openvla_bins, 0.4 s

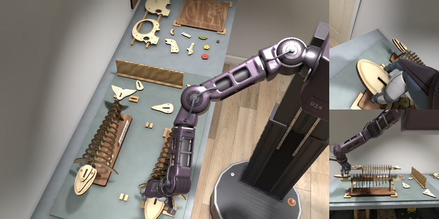R -29 326 1147, 13 58 81, -95 -14 26, 66, tips 13 3 105, 19 82 107, 5 81 105, -9 36 47, -18 35 42. Base. Camera 1289, 0 -58 -81

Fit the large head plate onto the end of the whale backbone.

127 130 130 134 110 141 162 127 128 128 128 128 128 128 128 128 128 128 128 128 128 128 128 128 128
